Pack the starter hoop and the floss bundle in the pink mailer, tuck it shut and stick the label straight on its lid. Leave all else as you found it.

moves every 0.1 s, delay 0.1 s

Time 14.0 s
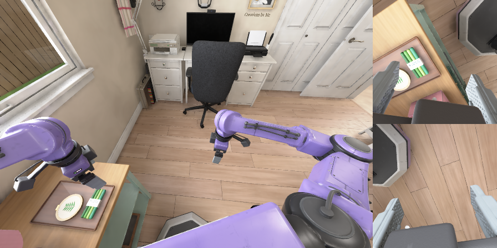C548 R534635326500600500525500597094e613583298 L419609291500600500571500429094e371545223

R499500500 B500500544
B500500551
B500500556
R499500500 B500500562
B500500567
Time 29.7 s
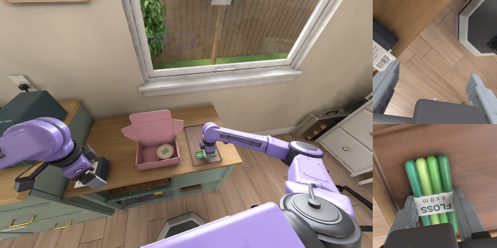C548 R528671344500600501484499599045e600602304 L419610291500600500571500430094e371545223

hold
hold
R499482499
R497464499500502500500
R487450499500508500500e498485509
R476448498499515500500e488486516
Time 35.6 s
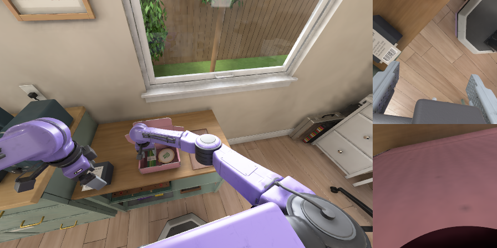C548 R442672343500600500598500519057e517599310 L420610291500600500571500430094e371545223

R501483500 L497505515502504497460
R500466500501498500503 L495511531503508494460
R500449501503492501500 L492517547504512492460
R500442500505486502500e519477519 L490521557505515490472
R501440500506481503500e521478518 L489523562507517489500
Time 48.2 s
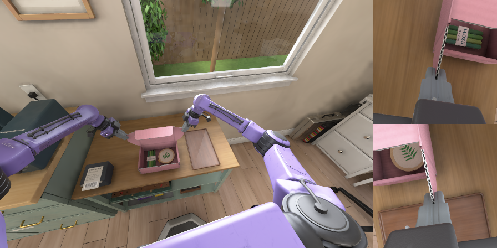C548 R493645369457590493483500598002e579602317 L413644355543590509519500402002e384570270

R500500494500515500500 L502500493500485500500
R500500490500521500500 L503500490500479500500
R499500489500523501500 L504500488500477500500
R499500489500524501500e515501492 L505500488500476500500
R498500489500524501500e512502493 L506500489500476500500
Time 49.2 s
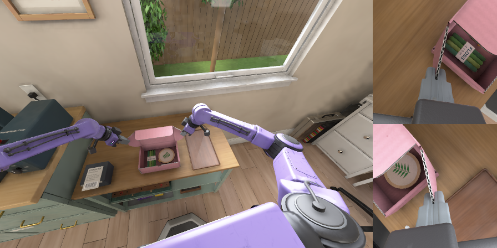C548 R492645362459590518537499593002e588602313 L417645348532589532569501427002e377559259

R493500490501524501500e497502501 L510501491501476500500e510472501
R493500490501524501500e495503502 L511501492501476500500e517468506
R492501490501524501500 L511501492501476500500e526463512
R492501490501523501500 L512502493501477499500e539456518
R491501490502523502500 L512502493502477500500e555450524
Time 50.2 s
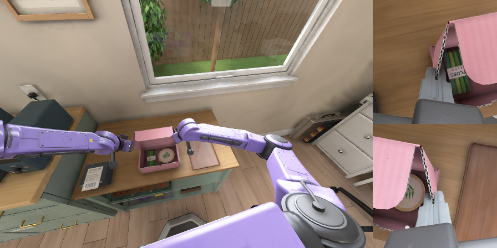C548 R486646354477587545587498549002e580606314 L425646342504586551599503487002e397534266

R489504490506523504500 L512505494506477498500
R490505490508522504500 L512507494508478498500
R492507490510520505500e480516497 L512508494510479499500
R494510489514516506500 L510511492513483499500
R497513487517511506500 L508514489517488500500
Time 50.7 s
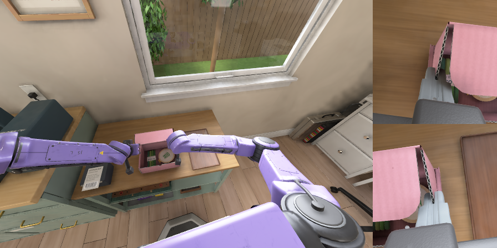C548 R482648350488579560598500521002e573611314 L430648339489579561599501517002e392544268

R499515486521506506500 L506517487520493502500
R501517485522503505500 L505519486521497503500
R502519486523502505500 L504520487522499503500
R502520487524501504500e499509494 L503521487522499504500
R502518489522500504500e496505498 L502520489521500503500
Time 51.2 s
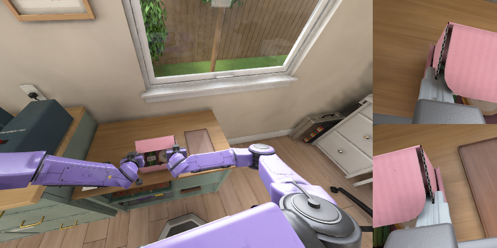C548 R482655344486557581599502516002e573616310 L432655334483556581598498522002e388561273

R502515491518500503500e494502500 L502516491517500503500
R501510494512500502500e495502501 L502511494511500502500
hold
R500502499
hold
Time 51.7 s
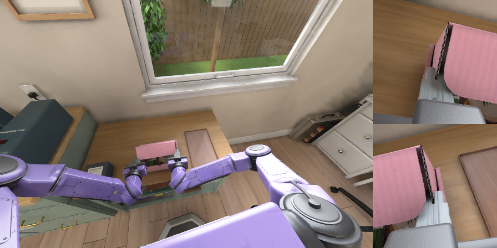C548 R483659342485543589599502516002e571617311 L433658332481542589598498522002e388572274

hold
R500500500501500500516
hold
hold
hold
hold
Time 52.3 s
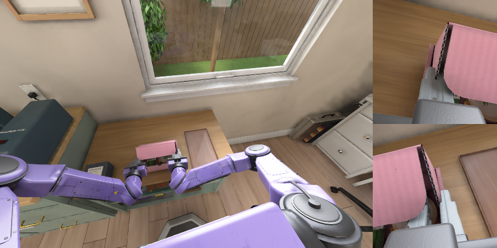C548 R483659342485542589599502516018e571617311 L433658332481542589598498522002e388572274

R501501493495500499500e501497502
R502503483487499498500e502493504
R504504477482497496500e505489506
R504504475481494494500
R504503479483489491500
R504501485486485490500
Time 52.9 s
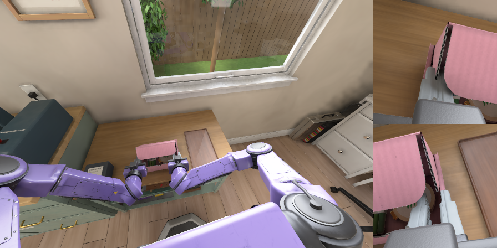C548 R484660335484558580598501520018e573613313 L433659332481542589598498522002e388572274

R503501489488481489500
R503500491490480489500
R503500491490479489500
R503499491490479490500
R504499492490479490500
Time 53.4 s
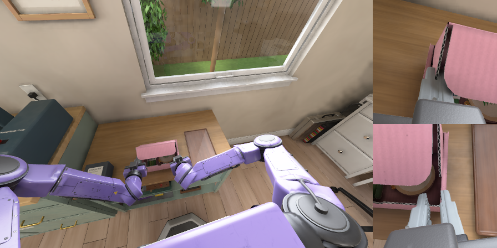C548 R485660331475572564589491545018e579603316 L433659332481542589598498522002e388572274

R504499492491479490500
R504498493491479489500
R504497493491479489540e510481502
R504492494491479489540e508481502
R503487496490479489540
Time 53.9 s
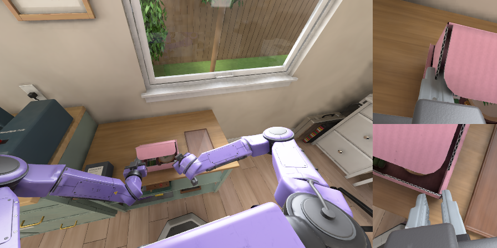C548 R487660328471582548573487567036e583596317 L433659332481542589598498522002e388573274

R502478499490479489524
R501469503491479489500
R500462506491480489500e500471506
R499456508491480489500e497472506
R499453509490479489500
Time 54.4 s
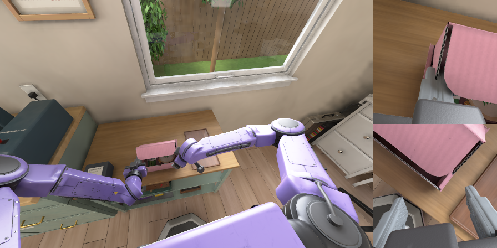C548 R488651328473592529548487586082e585586319 L433659332481542589598498522002e388573274

R498452509490479489500
R494457509490479489500
R489464510491479489500
R478478511491479489500e463488511
R467494512491479490500e449498514
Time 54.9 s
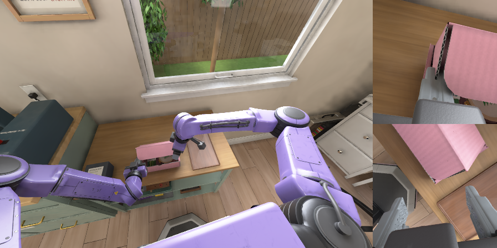C548 R486633332483598509517494598082e577575323 L433659332481542589598498522002e388573274

R457510513491479490500e436508512
R449522513491479489500e424513508
R449529512492481490500
R452533510493483491500
R464532506495488494500
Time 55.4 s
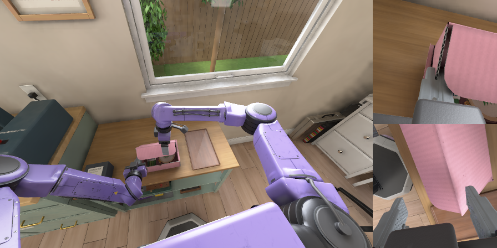C548 R468638337497600493489507599082e549578326 L433659332481542589598498522002e388573274

R476529502 L500501500
R488522500
R495514499
hold
hold
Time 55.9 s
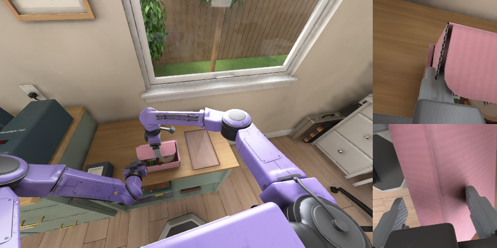C548 R460647338502599489481511598082e540582324 L433659332481542589598498522002e388573274

hold
hold
L500501500499500500516
hold
hold
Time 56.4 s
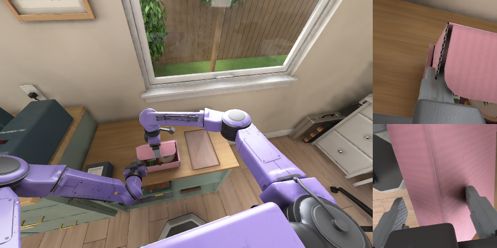C548 R460647338502599490481510598082e540582324 L433659332481542589598498522004e388573274

hold
hold
L501501493495500498500
L503503484488500497518
L500504475484502500500
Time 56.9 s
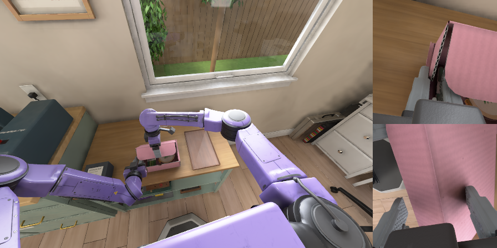C548 R460647337502599490481510598082e540582324 L433659331481545587598498522018e388572274

R500501500500500500490 L494505469483504505500
R500503500502500501500 L485504470487507512500e497476494
R500506500504500501481 L477503473492509517500e498480495
R500508500507500502500e505505501 L472502477496510520500
R500511500510500502490e506505501 L470501479498511522500
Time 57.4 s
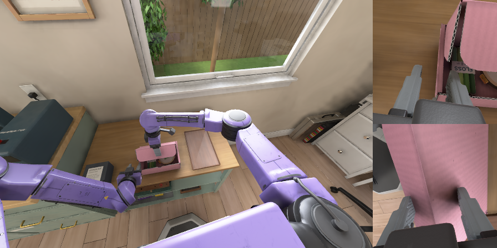C548 R460648338501600494481506598061e541583324 L427661319481557580598516512036e387563272

R500513500512500502490e507505501 L470501480499512522500
R501514499514500502496e507503501 L469501480499512523500
R501515498514500503497e508504501 L469502480499512523500
R502516496513500503500e507504501 L469501480499511523500
R502518495511500502500e505506500 L470501480499511522500e507495505
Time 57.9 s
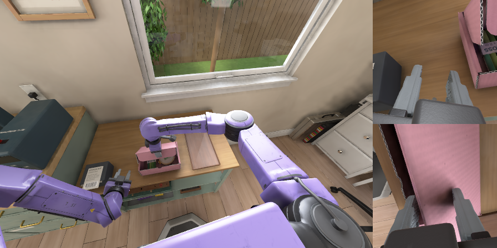C548 R460653337498599512481488597048e544584325 L415661311478552582589545496036e387559271

R502519493509500502500e503507499 L470501480499511522500e515495512
R502520492506500501500e502508499 L470501481499512522500e521496518
R503521491e500509498 L470501481499512523500e523500519
R502520493499500500500e499510498 L470501481499512523500e520504517
R502519494495500499504e499511498 L470501481499511523500e517509515
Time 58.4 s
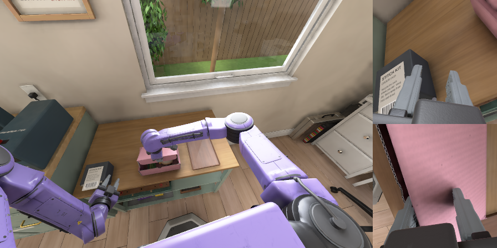C548 R461659334496598520481479596048e545586325 L404662304477547585572567483036e392558275

R502517495492500498500 L471501481499511522500e513513512
R502516495489500498515 L471501481499511522500e508514509
R502515493487500497500 L471501481499512522500e503517505
R502513491487501497506 L471501480499512522500e500519503
R502513490489501498500 L470501479500512523500e501521505
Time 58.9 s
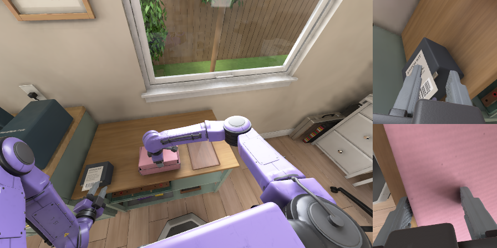C548 R461665331498600509481491598074e544589323 L393662296477541588545585472036e397562280

R502512491492500498500 L470501479500511523500e505525507
R502511493495500499500 L472501480500511522500e507526508
R501510496 L475501482499510520500e502523503
L482501487499508515500e500516501
R501505499
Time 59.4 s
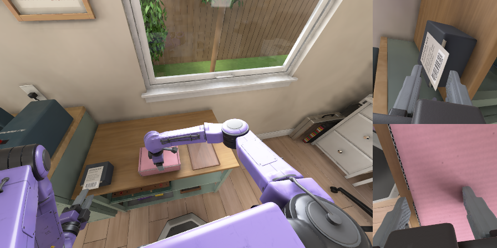C548 R462669329500600501481499598074e543593323 L382663288480535591513593467036e398571282

hold
L498499499
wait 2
L500500500
hold
R501501499499500500460
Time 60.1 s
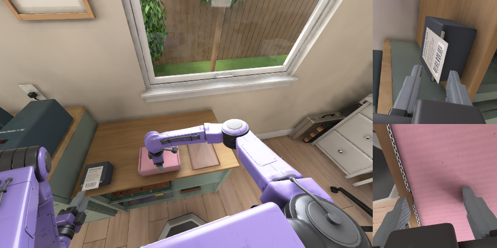C548 R462669329500600501481499598074e543593323 L380662286481535592507594466036e398573282

R500491501499500500460 L499502505
R498478504500500500460 L498504512
R494469518500500500466 L497506519501500500500
R490469533e490488500 L496507522
R486474547 L496508521
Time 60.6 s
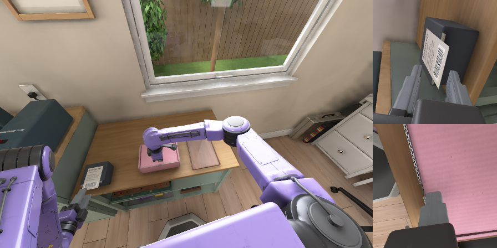C548 R461663332500600501481499598000e543590323 L379663290481534592507594467036e400573283

R485479553 L496508521
R486483550 L497506515
R488486542500500500500 L499503509
R492491529500500500500 L500501504
hold
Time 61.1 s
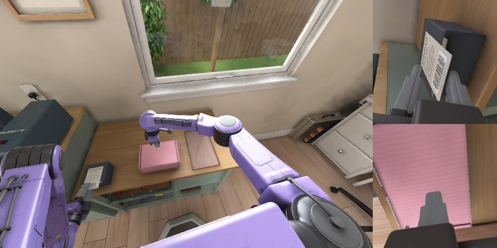C548 R456656350500600500481501598000e534587321 L378666296481534592507594467036e404575285

hold
R500499502 L500500500500500500464
Re501503500
hold
R500500500
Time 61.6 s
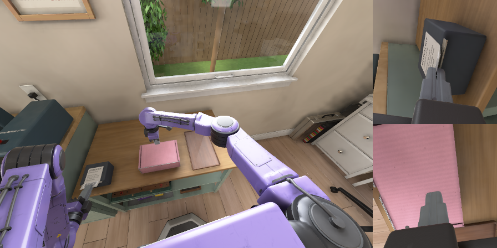C548 R455655353500600500481500598000e531587321 L378666297481534592507594467000e404575285

hold
hold
L502484498
L506470498500499500500
L521462504
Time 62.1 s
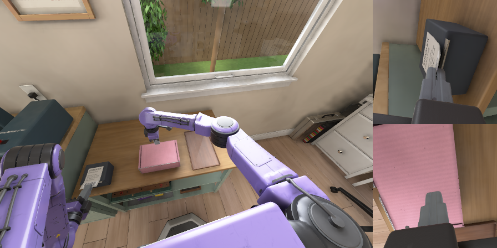C548 R455655353500600500481500598000e531587320 L378664297481534592507594467000e404574285

L537463514e530459508
L552471523e539464509
L561479529501501500500e543469509
L565488531e542476507
L567494532501501501500e540483505
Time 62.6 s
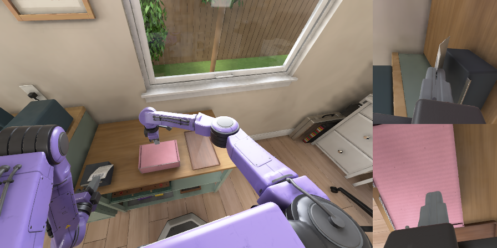C548 R455655353500600500481500598000e531587320 L397652305480534592507594467000e418557288

L567499532e537488504
L568501532501501500500e536491503
L568503533501501500500e531495502
L569504532e517498501
L568503532501501500500e510502501
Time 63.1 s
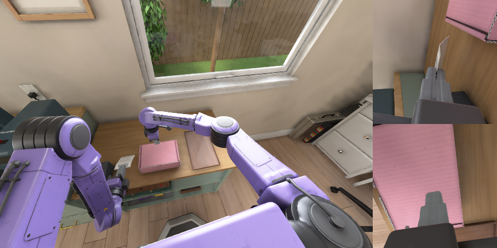C548 R455655353500600500481500598000e531587321 L421652317480532593506595468000e430554290

L568503532e500507502
L568503533e505510503
L567503533e504515504
L559503529501501500500e503517505
L548502523e505516504
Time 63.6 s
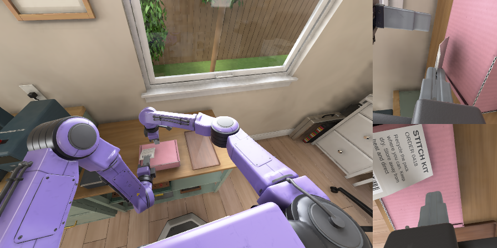C548 R455655353500600500481500598000e531587321 L448653330480531593506595469000e433556291

L530501514e504511503
hold
hold
hold
hold
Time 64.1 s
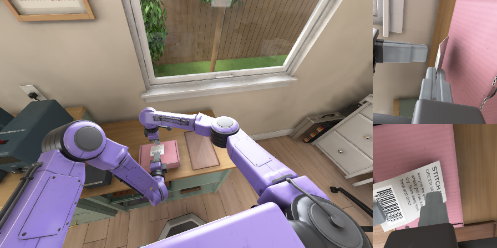C548 R455655353500600500481500598000e531587321 L458654335481531593506595470000e434561292

hold
L500513500
R500502500 L501525500500501499500e498527503
R499513503 L501532500e491537503
R498525505 L501530499e490534503
R498534506 L499521500499500500500
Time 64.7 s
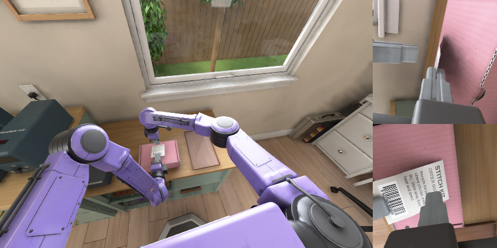C548 R455656353500600500481500598000e530588320 L458660335482531593506595470000e432569293

R498535505
R499531503e491516491 L500505499
R499523501501499501500 L501501499
R500514501 L501499499
L500497500500500500512
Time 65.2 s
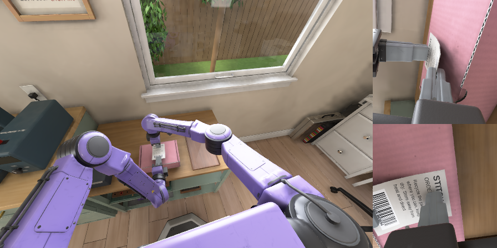C548 R454669355500600500481500598000e526594317 L458665335482531593506595469000e432573293

L500497500
R500503500500500500500
hold
hold
hold
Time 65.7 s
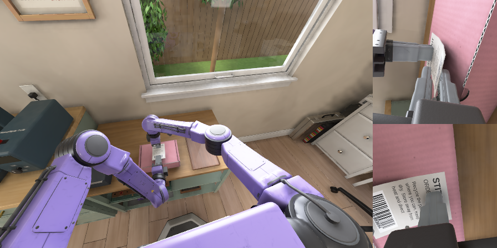C548 R454669355500600500480500598000e526594317 L458664335482531593506595469012e432572293

L500500498
L503498486
L505497472
L507494463
L507492463
L505493473
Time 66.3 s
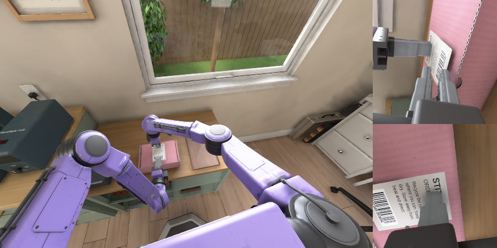C548 R454669355500600500480500598000e526594317 L459663328482531593506595469012e431573293

L503496485
hold
hold
hold
hold
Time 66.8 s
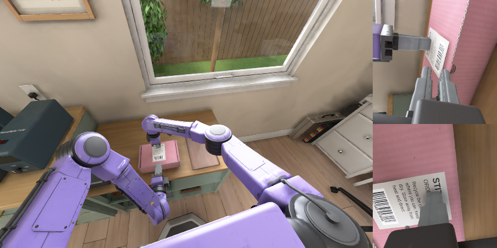C548 R454669355500600500480500598000e526594317 L461661321482531593506595469012e430574293

R501496493 L488493492
R503490485 L475484483500500500540
R504491475 L459476477500500500540e469477494
R506497470 L449470476501500500540
R505506475 L443468480501500500540
R504512485 L441468484500500500540
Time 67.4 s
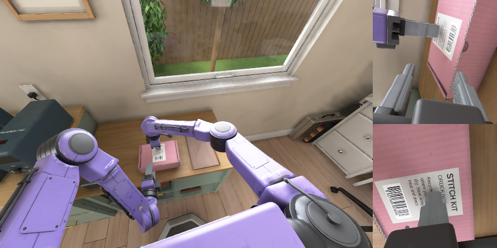C548 R455667348500600501480499598000e533592320 L448654314482531593506595469070e420565291

R502511494 L447471488
R501506497 L457477491500499500500
R502496492 L472485494
R504490484e511498504 L485492497
R505491476
